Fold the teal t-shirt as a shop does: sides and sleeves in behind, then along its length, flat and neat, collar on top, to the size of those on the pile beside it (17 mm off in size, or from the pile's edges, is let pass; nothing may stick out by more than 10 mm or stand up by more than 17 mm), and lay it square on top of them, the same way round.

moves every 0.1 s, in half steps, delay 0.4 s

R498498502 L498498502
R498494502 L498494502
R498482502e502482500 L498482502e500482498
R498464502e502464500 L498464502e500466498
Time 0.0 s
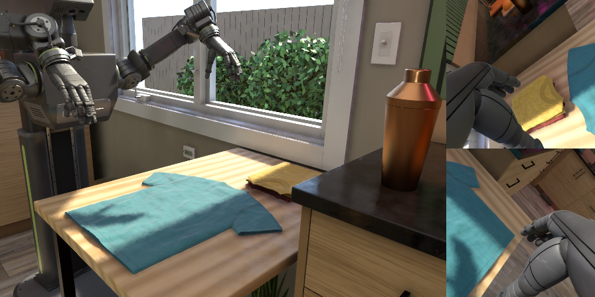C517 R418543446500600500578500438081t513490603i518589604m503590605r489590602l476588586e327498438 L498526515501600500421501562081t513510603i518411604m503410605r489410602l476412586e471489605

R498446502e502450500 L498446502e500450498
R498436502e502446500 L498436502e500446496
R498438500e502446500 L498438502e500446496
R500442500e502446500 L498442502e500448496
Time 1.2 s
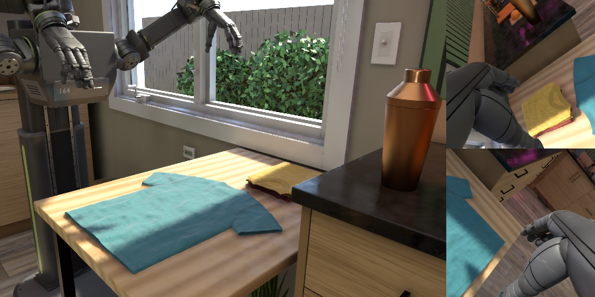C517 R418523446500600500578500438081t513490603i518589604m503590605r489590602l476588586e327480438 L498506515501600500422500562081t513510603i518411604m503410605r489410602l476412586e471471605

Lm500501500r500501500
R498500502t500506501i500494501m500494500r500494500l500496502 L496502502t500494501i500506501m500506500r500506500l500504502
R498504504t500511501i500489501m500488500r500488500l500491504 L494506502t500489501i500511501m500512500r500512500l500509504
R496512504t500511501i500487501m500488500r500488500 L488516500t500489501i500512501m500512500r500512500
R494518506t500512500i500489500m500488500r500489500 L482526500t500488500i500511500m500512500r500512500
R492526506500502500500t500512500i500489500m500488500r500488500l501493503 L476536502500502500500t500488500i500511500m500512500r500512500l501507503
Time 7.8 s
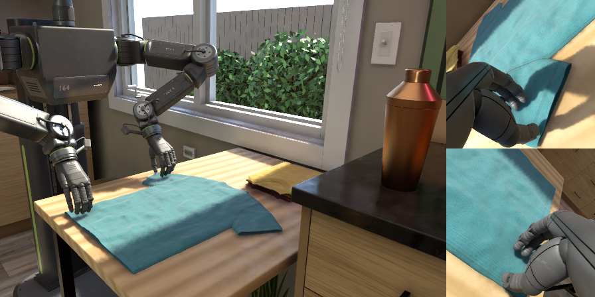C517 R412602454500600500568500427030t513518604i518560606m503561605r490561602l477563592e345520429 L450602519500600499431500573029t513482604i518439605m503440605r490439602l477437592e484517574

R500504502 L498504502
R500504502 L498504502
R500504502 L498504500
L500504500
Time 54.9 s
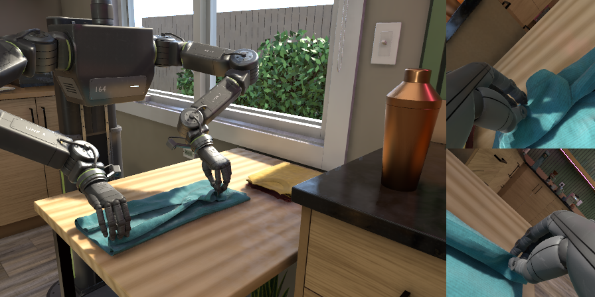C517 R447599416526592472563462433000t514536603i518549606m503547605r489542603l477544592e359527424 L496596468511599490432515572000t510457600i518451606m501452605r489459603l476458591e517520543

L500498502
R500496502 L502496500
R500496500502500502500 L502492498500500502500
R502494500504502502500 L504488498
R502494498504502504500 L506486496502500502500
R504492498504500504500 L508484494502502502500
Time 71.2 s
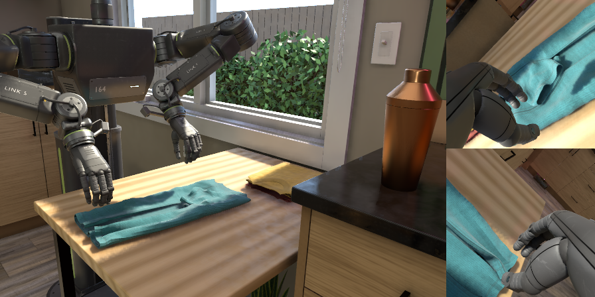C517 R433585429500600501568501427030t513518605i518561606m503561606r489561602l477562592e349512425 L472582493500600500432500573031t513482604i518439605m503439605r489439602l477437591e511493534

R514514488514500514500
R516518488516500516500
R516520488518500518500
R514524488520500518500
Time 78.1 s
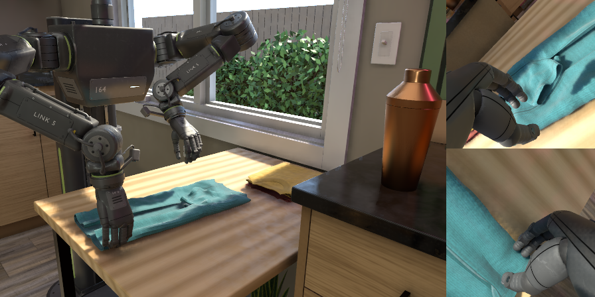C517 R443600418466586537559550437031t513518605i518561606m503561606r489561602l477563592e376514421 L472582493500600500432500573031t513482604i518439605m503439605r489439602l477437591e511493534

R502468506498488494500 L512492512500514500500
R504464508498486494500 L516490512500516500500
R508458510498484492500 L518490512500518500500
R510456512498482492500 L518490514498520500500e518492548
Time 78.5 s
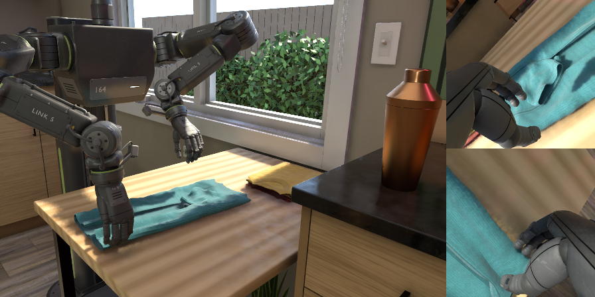C517 R443598418466587535562549439036t513515605i518563606m503564606r489564602l477566592e375513420 L473582494500600500434500575036t513485604i518436605m503436605r489436602l477435591e512492536

R514454514498478490500 L518490516498524500500e526500562
R516454518498478490500 L520488516500526500500e528508572
R520452522498476488500 L522488518500528500500e530514584
R524454526498476488500 L522488518500528500500e526512584
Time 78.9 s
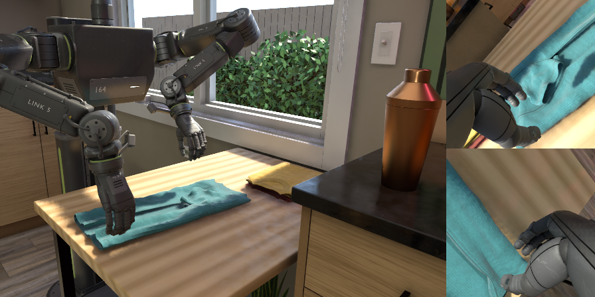C517 R443592419466589531569546443036t513515605i518563606m503564606r489564602l477566592e373511420 L475580495500600500442500581036t513485604i518436605m503436605r489436602l477435591e514490541

R528454528498474488500 L522488518500528500500e522514586
R532456532496472488500 L524488518500530500500e516510586
R536460536496470488500 L526488518500532500500e512512588
R540462540496470486500 L526490518498532500500e508510586
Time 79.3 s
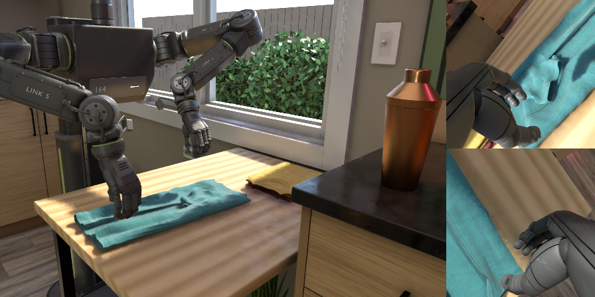C517 R446584421468591526578541452036t513515605i518563606m503564606r489564602l477566592e371508420 L478578498500600500454500589036t513485604i518436605m503436605r489436602l477435591e519490553

R544466544498470486500 L526490518498534500500e502510580
R548468548498470486500 L526492516500534500500e500504572
R552472550498470486500 L526492516500534500500e496500562
R554476552498470486500 L524492516500534500500e494494552
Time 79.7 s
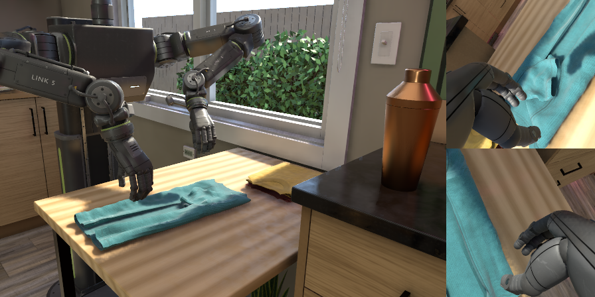C517 R452577426471594519588534466036t513515605i518563606m503564606r489564602l477566592e371506420 L483577501500600500471500596036t513485604i518436605m503436605r489436602l477435591e522492568

R556480552498470486500 L524492514500534500500e492490540
R556484552498470486500 L524494514500534500500e492486530
R556488554496472486500 L522496514500532500500e492484522
R556490554496472486500 L522496512500532500500e494490520
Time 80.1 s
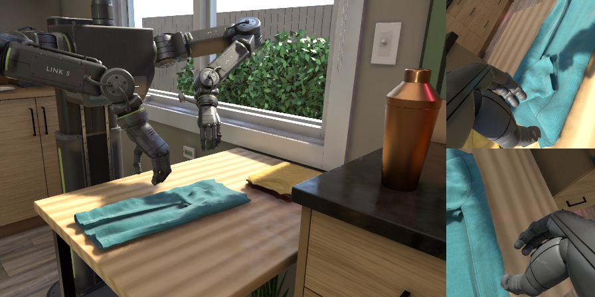C517 R460571434476596513595526482036t513515605i518563606m503564606r489564602l477566592e376505421 L487575503501600500491500600036t513485604i518436605m503436605r489436602l477435591e522493581

R556494554498472486500 L522496512500530500500e494498516
R554496550498474486500 L520496510500530500500e498504518
R552498548498476488500 L518498510500530500500e498508514
R550500546498476488500 L516498510500528500500e500516514
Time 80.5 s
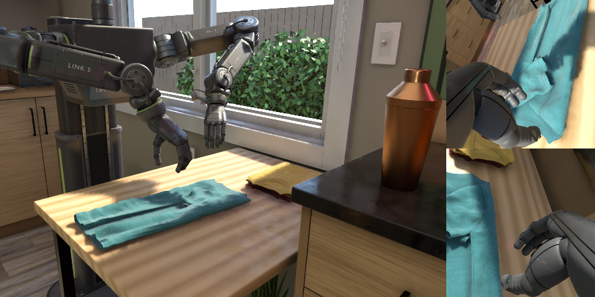C517 R470569443482598507598518499036t513515605i518563606m503564606r489564602l477566592e384504421 L492574506500600500511500599036t513485604i518436605m503436605r489436602l477435591e520491588

R546502544498478488500 L514500508500526500500e502522516
R544502540498480490500 L514500508500524500500
R538502536498482490500 L512500506500522500500
R534504532498482492500 L510500506500520500500
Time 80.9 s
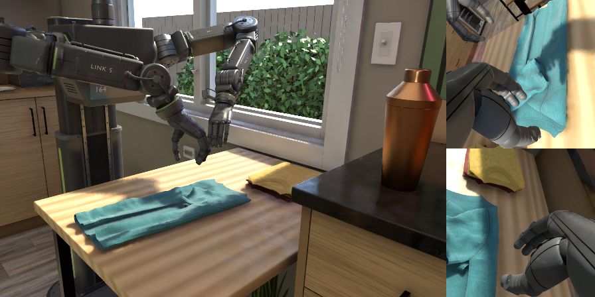C517 R480568451489599503598511515036t513515605i518563606m503564606r489564602l477566592e393505423 L496574508500600500529500596036t513485604i518436605m503436605r489436602l477435591e520492591

R530504528498484492500 L508500506500518500500e502524508
R526504524498488492500 L506500504498516500500e502526510
R520502520500490494500 L504500504498512500500
R516502516500492496500 L504500504500510500500e502520504
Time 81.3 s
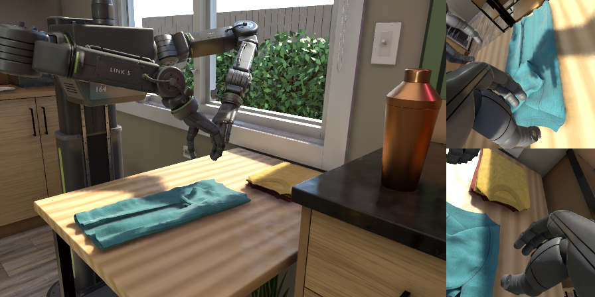C517 R489569458494600501596505527036t513515605i518563606m503564606r489564602l477566592e401507425 L499574509500600500543500590036t513485604i518436605m503436605r489436602l477435591e520495594

R510500512500494496500 Le500516502
R506500506e508500504 L500498502500504498500
R502500504500498498500 L498498500e500508500
hold
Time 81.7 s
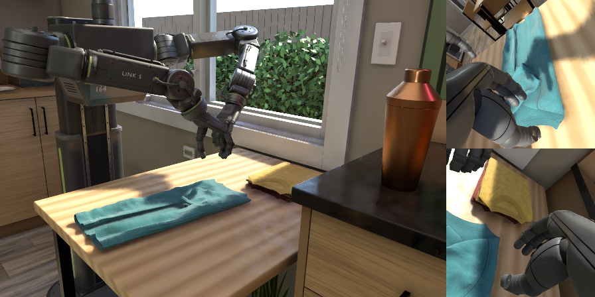C517 R494569463498600500594502535036t513515605i518563606m503564606r489564602l477566592e405509427 L500574510500600499551501586036t513485604i518436605m503436605r489436602l477435591e520499596

hold
hold
hold
hold
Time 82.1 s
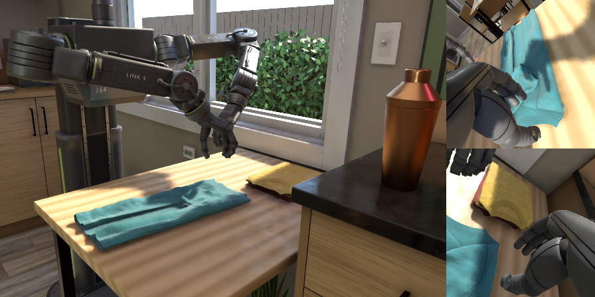C517 R496570464500600500593500538036t513515605i518563606m503564606r489564602l477566592e407509428 L501574510500600500554500584036t513485604i518436605m503436605r489436602l477435591e520501596

R496498500
R494498498 L496498500
hold
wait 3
R500502502t500501500i500499500m500499500r500499500l500499500 L496500498t500497500r500501500l500501500
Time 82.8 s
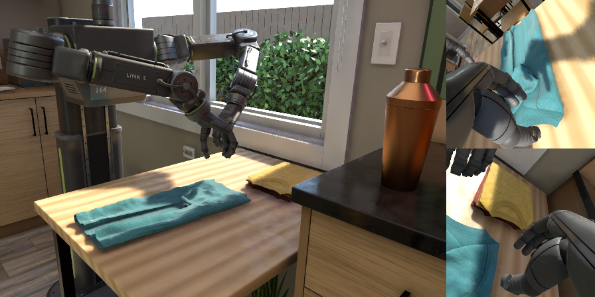C517 R496570464500600500593500538036t513515605i518563606m503564606r489564602l477566592e407509428 L501574510501600500554500584036t513485604i518436605m503436605r489436602l477435591e520502597

R502504504 L494504496500502500500t500491499i500503500m500502500e504508492
R506508508500498500500 L492508494500504500500t500497500i500501500m500501500e504514490
R510510510500496500500 L490512492t500502500e506514486
R516514514500494500500 L488516490500506500500e506518478
R520518514500494500500 L486518486500508500500e508520474
R522526518500492500500 L484524484500510500500e508526470
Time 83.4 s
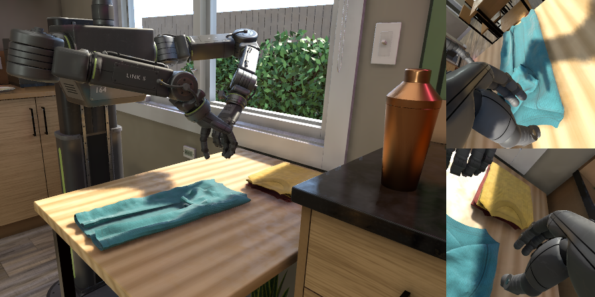C517 R496570464500600500593500538035t513516605i518563606m503563606r489563602l477565592e407510428 L501575510501600500554500584033t513482604i518436605m503436605r489437602l477435591e520502596

R524528518500492498500 L484526484500512500500
R526534520500490498500 L482532484500512500500
R526536518500490498500 L482532482500512500500
R524540520500490500500e534528526 L482536482500514500500
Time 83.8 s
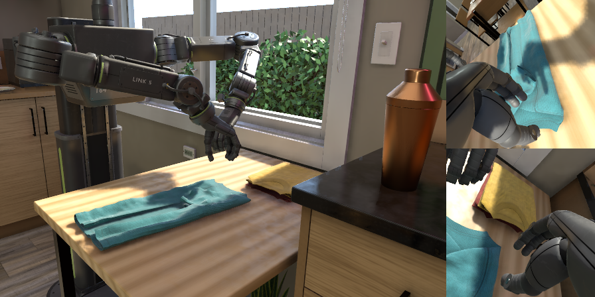C517 R499573466499600500591501541034t513516605i518563606m503563606r489563602l477565592e410512430 L499577508500600500557500582034t513484604i518437605m503437605r489437602l477435591e521505594

R522542518500490500500 L484538482500514500500
R520546516500488500500 L486538484500514500500
R518548514500488498500 L486538488500514500500
R516546512500488498500 L488538490500514500500
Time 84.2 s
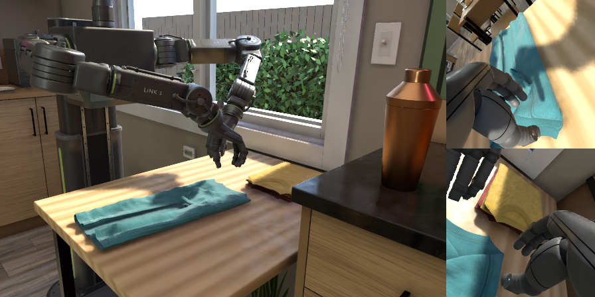C517 R504578470500600500589500546034t513516605i518562606m503563606r489563602l477565592e415517433 L497583505500600500563500578034t513484604i518437605m503437605r489437602l477435591e522508588

R512546510498490498500 L490536490500514500500
R508546508498490500500 L490536492500514500500
R504544506500492500500 L492534494498512500500
R502538504500492500500 L494530496498510500500
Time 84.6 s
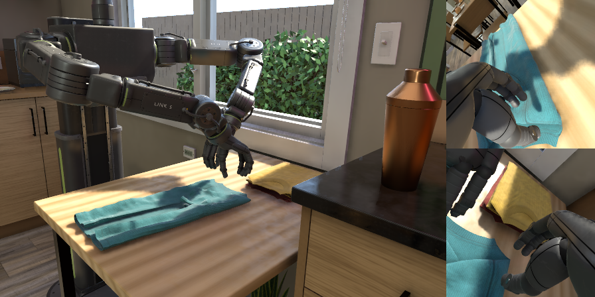C517 R508586472499600500586500552034t513516605i518562606m503563606r489563602l477565592e420522438 L494590502500600500569500572034t513484604i518437605m503437605r489437602l477435591e523511581

R500534504500492498500 L494526498498510500500
R500528504 L496522500500508500500
R498524502500496500500 L496516500500506500500
R498516500500496500500 L498512500500504498500
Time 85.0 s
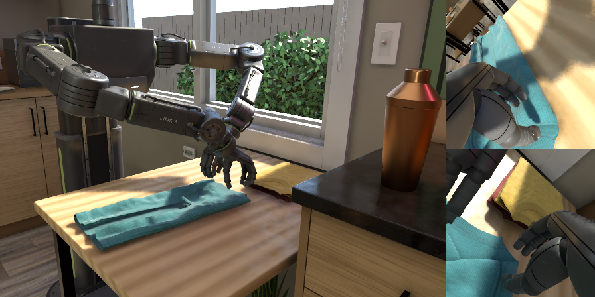C517 R510595474500600500582501557034t513516605i518562606m503563606r489563602l477565592e423529442 L493596500499600500575500566034t513484604i518437605m503437605r489437602l477435591e524516577

R498510500 L498508500500504498500
R498504500
hold
hold
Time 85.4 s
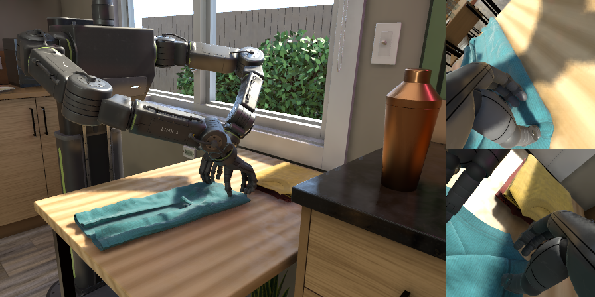C517 R511600475500600500580500560034t513516605i518562606m503563606r489563602l477565592e424533444 L493601500499600500578501562034t513484604i518437605m503437605r489437602l477435591e523519575

hold
hold
R498502500 L498500500
L498502500
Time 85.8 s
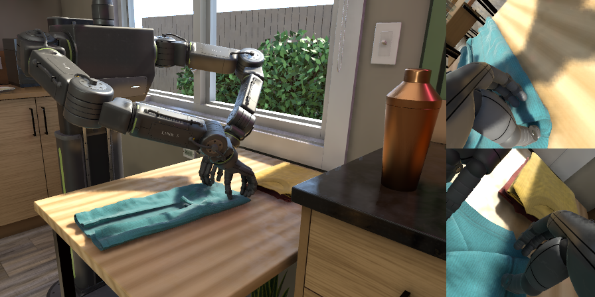C517 R511602474500600500579500561034t513516605i518562606m503563606r489563602l477565592e424535445 L493602500500600500579500561034t513484604i518437605m503437605r489437602l477435591e523520575

R496504502 L496504500
R496504500 L496504500
R496504500 L498504500
R498504500 L498502500
R498504500
R498504500 L498500500
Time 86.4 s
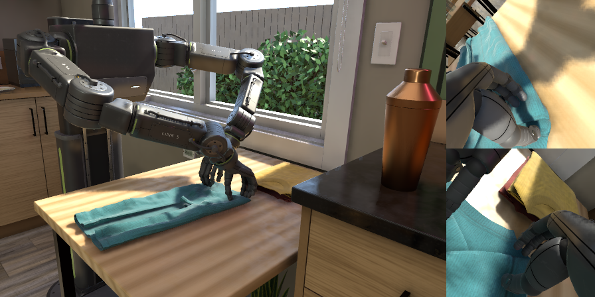C517 R511602474500600500579500561034t513516605i518562606m503563606r489563602l477565592e424535445 L493602500500600500579500561034t513484604i518437605m503437605r489437602l477435591e523520575

R496504500 L498502500
hold
R496502500
hold
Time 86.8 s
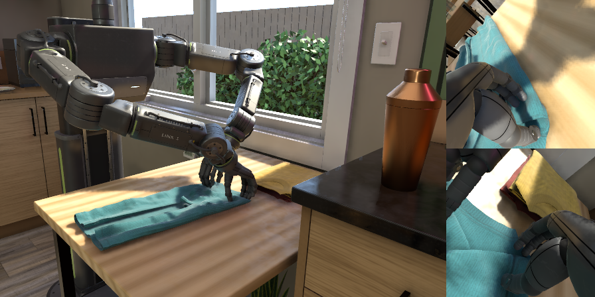C517 R511604474500600500579500561034t513516605i518562606m503563606r489563602l477565592e424536445 L493603500500600500579500561034t513484604i518437605m503437605r489437602l477435591e523520574

Rt500499500
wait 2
R498502500 L498500500498500502500
L498502502496500508500
R496504500 L498504502494500508500
L498504502
R496504500 L498506500
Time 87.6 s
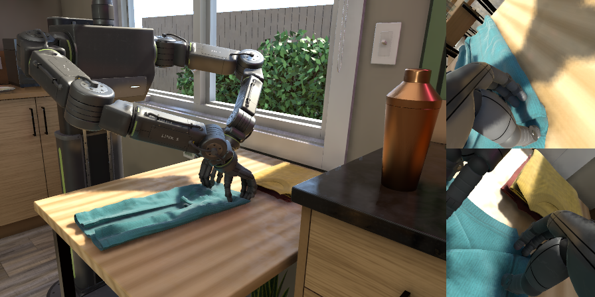C517 R511604474500600500579500561034t513516604i518562606m503563606r489563602l477565592e424536446 L493603500500600500579500561034t513484604i518437605m503437605r489437602l477435591e523521574

hold
R498506500
L498506500i500500501m500500501
L498504500
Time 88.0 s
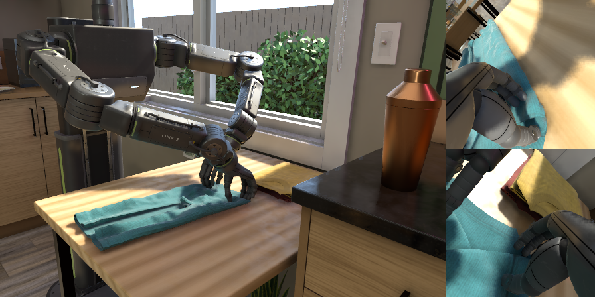C517 R511604474500600500579500561034t513516604i518562606m503563606r489563602l477565592e424536446 L493604500496600497579505561034t513484604i518437605m503437605r489437602l477435591e523523576

hold
R496506498t500504500i500497500m500498500r500496500l500496500 Lt500499500i500501500r500504500l500504500
R494506498t501515497i500491498m500495498r500493500l500493500 L496504498t501485497i500508498m500504499r500507500l500507500
R492504496t503527492i499485496m500492497 Lt503471492i500516496m500508498
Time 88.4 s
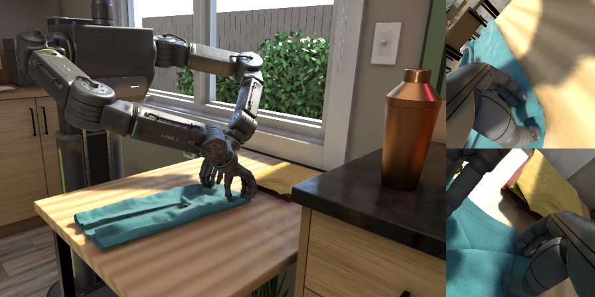C517 R511604474500600500579500561034t512516604i518562606m503563606r489563602l477565592e425536446 L493604500496600497579505561034t512484604i518438605m503437605r489437602l477435591e523523576

R492504496t504537484i499480493m501489496r500495500l500495500 L494504496t504463484i499521493m500512496
R492504496t504530486i499484495m501490498r500496500l500496500 L496504498500500500500t504471486i499518494m500511497r500504500l500504500
R492502498t502518491r500495500l500495500 L494502498t502484492m500508498r500505500l500505500
R492502498t503517491i500485495m500492499r500495500l500495500 Li500514496m501507499r500505500l500505500
R492504496t502516492r500495500l500495500 L494504498r500504500l500505500
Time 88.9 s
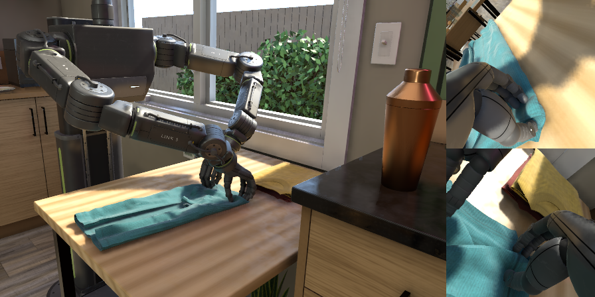C517 R510604474500600500579500561018t513526602i518554604m503558604r489558602l477559592e424536446 L493604500496600497579505561018t513473602i518444604m503441604r489443602l477441592e523523576

R492504496t503518490i500483494m500491497r500495500l500496500 L494504498t503483491i500517494m501508498r500504500l500504500
R490506496t502517491i499484494m500492497r500495500l500496500 L494504498t502485492i500515494r500504500l500504500
R490506494t502520489i499481493m500490497 L494504498t503481489i499517493m500509497r500504500
R490506494t503521488i499481492 L494506498l501502500
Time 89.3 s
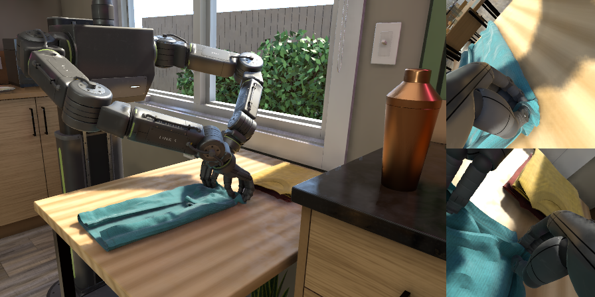C517 R509605474500600500579500561001t514539599i517551604m504553604r489553602l476554592e423537445 L492604500496600497579505561000t513460599i517449604m503448603r489448602l476446592e523524576

R490506494t503522487i499480492m501490496r500497500l501499500 L494504498t503479488i499519492m500509497
R490508496t502523486i496480491m501490495r500496500l501498500 L494504496t505478487m500509497r500502500l500502500
R490506494t502523486m501490496 Li502520492l500502500
R492506494i501478491 L494506498t503477486m500510496r500503499l500502500
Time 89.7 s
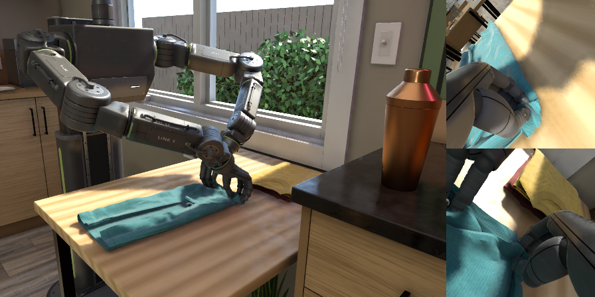C517 R509605473501600500579500561000t515538600i518551605m503551604r489549603l476549592e422537444 L492604499496600497579506561000t514460599i517450604m504450604r489452603l476451592e523524575

R492506494 Ll500502500
Rt504523486m500490496l500499500 Lt505476485i500520490m501510496
Rt502524485i498478490m500489495r501497499 L498504498i501521490r500502500
Rl500498500 Lt505476485l500501500
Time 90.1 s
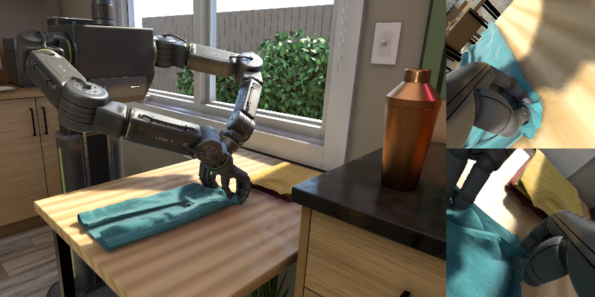C517 R508604473501600500579499561000t513539600i514551605m504550604r489546603l477547592e422537443 L491604499496600497579506561000t514460600i520452605m503451604r489454603l477453592e523524574

Rt502524485
Ri497477489 Lt503476485i498522490m501508496
R496506498 Lr500501500l500501500
Rm501490495 Lm500509496
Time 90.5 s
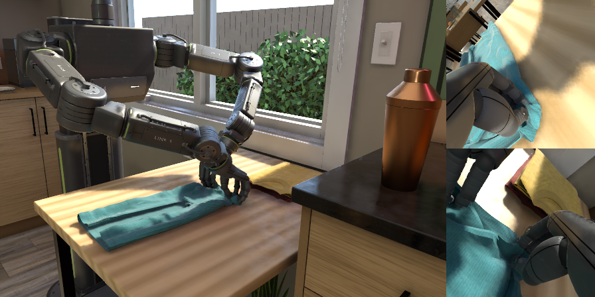C517 R507604472501600500579499561000t516539600i519550606m503548605r489546603l477546592e421537443 L491604498496600496579506561000t514460600i517451605m503453604r489456602l477455592e523524574

Lm500509496
Rt502525485 Lt503476485
Li498522489r500501500
hold
R496502498i497476489m501489495r500497499l500499500 L498500502t503476484i498523489l500501500
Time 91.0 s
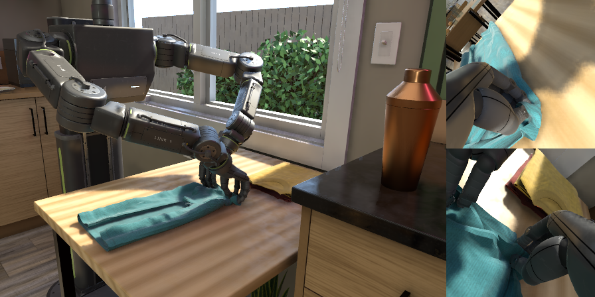C517 R507604472501600500579499561000t516539600i519550606m503548605r490545603l477544592e421537443 L491604498496600497579506561000t515459600i519451605m503454604r489457602l476456592e523524574

R496494498t502525484 L498492500
R496484496 L496484500502498498500
R494476496 L494476498m501509496r501501500
R490472496r500498500 L490470496
R488470494502500498500 L486468494502500498500
R486470492i498475488m501490495 L484468492504500496500r500501499
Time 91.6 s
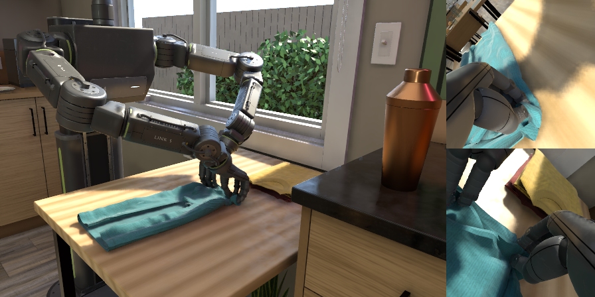C517 R507604472500600500579500561000t515540601i518551606m503547605r489544602l477544592e421536443 L491603498496600497579505561000t514458600i518451606m503455604r489458603l476457592e523523574

R484468490502500496500 L484468490t503475484i498523489
R482468490502500496500 L482468488504500496500
R482468488502500496500 L480466486504500494500r500501500e502472476
R480468486504500496500 L476466484504500494500t503475483i497524489m500510495l501501500e502466472
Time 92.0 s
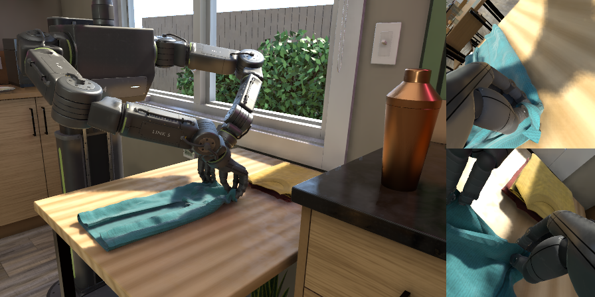C517 R506599471500600501579499561000t516540601i518551606m503547605r489542603l477543592e420534440 L489599498497600498579504561000t515459600i518451606m504455605r490458603l476457592e523521574

R478466484504500496500 L476464484504500494500r500502500
R476466484504500496500 L474464482504500494500
R474466484504500494500 L472464482506500494500l500501500
R474466482504500494500e466486478 L472464482506500492500
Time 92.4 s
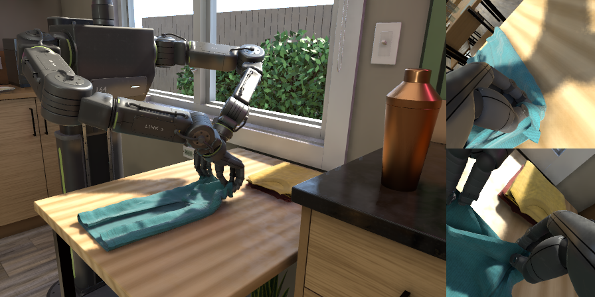C517 R504594469503600502579497561000t516540601i518551606m504547605r489542602l477543592e416532437 L487593495500600500579500562000t515458601i519451606m505455605r490458602l476457592e524516572

R472466482504500494500e468488480 L470466480506500492500m499511494
R472466482506500494500e466488480 L468466480506500492500
R472468480506500494500 L468466478506500492500
R470468480506500494500 L468466478506500492500
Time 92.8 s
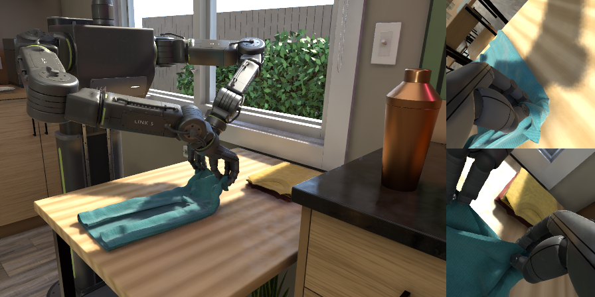C517 R500588466506600504579493561000t516540601i518551606m504547605r489542602l477543592e411530433 L483587492503600503579495562000t516458601i519451606m505455605r489460602l477458592e524510566

R470468480504500494500l500499500 L468466478506500492500
R470470480504500494500 L468466478506500492500
R470470480504500494500 L468468478506500492500
R470472480506500494500 L468470478506500492500t502474483e480468452
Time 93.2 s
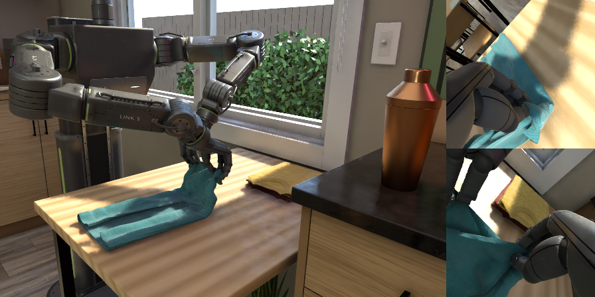C517 R496583463509599507579488560000t516541601i518551606m504547605r489542602l477543592e404527429 L478581489508599507578489561000t516458601i519452606m506455605r489460602l477459592e523505560

R472472480506500494500 L468472478506500492500
R472474480506500494500 L468472480506500492500
R472476480504500494500 L470474480504500492500i496524488
R472476482504500494500 L470474480504500492500
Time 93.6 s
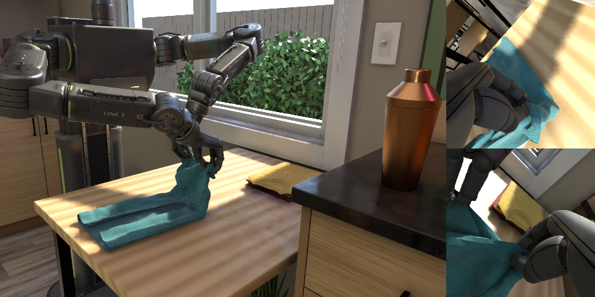C517 R491577459513599510578484560000t516541601i518551606m504547605r489542602l477542592e397526426 L473576484513599511578483561000t516458601i519452606m506455605r489460602l477459592e520499552

R474478484504500494500 L472476482504500494500
R474480484 L472478482506500494500
R476482484504500496500 L474482484506500494500
R478484486504500496500 L476482484504500494500
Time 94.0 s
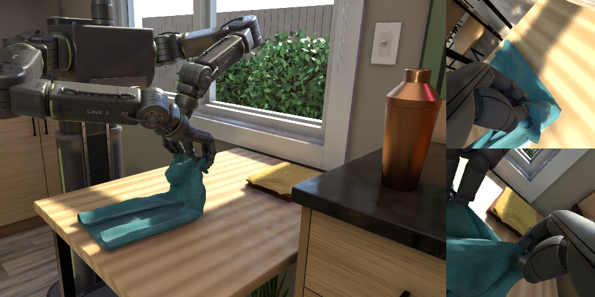C517 R486573455517598513578479560000t516541600i518551606m504547605r489542602l477542592e390526424 L468571481518597514577477560000t516458601i520451606m506454605r489460602l477459592e517494545

R480484486504500496500 L478484486504500494500
R482488490504500496500 L478486488504500494500
R484488490502500496500 L480490490504500494500e478486472
R484492492502500496500 L484492490
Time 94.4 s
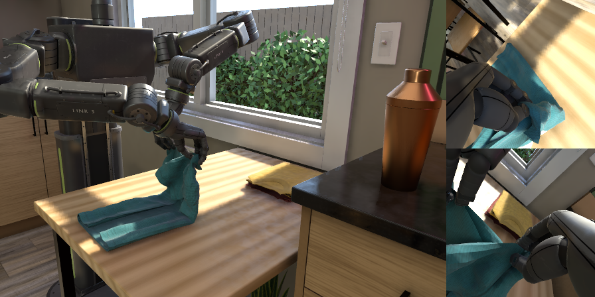C517 R482570452520597515577475559000t516541600i518551606m504547605r489542602l477542592e384526423 L464567477521596518576472559000t516458601i520451606m506454605r489460602l477459592e513491538

R486494492 L486494492502500496500
R488496494502500498500 L488494494
R492496496 L490496496502500498500
R494498498 L492496496
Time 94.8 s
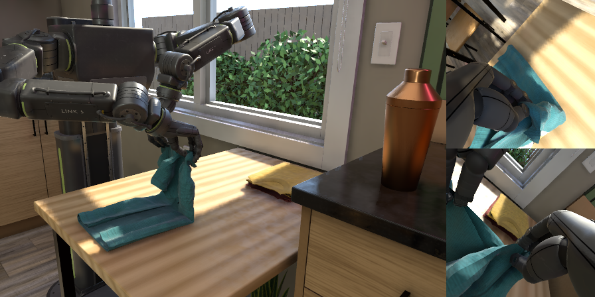C517 R479568450522596517576472558000t516541600i518551606m504547605r489542602l477542592e380526422 L460565475525595520575468558000t516458601i520451606m506454605r489460602l477459592e509488533

R496498500500500498500 L496498498500500498500
R496498500
hold
R498498502500500500500 L498500504
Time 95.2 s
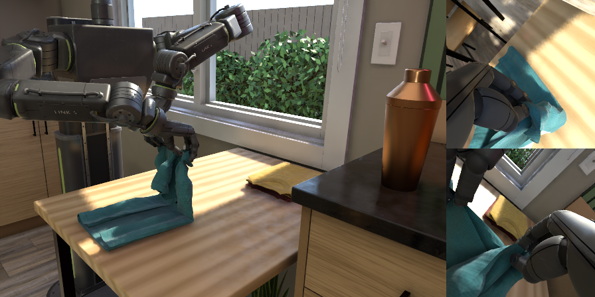C517 R477567448523596518576470558000t516541600i518551606m504547605r489542602l477542592e377527422 L458565473526594521574466558000t516458601i520451606m506454605r489460602l477459592e507487530

hold
hold
hold
hold
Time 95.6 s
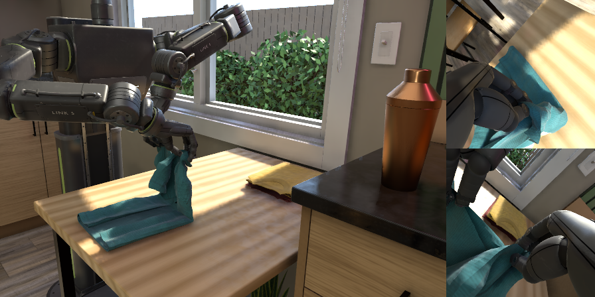C517 R477567448524595518576470558000t516541600i518551606m504547605r489542602l477542592e376527422 L458564473527594521574466558000t516458601i520451606m506454605r489460602l477459592e506487530

hold
R504498504 L502498504
hold
hold
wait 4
